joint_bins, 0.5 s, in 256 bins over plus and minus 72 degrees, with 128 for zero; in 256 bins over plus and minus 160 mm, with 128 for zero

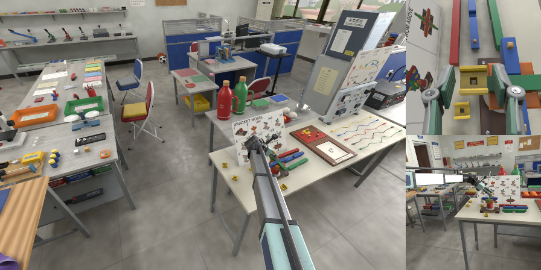R joints -19 81 181 151 -50 -61 -102, 923 145 151, 59 -51 -63, -65 -76 -1, 44. Torso joints 704. Base. Camera 33 206 926, 71 32 -63, 42 -91 0

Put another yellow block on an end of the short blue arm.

124 130 108 108 136 145 106 133 128 128 128 128
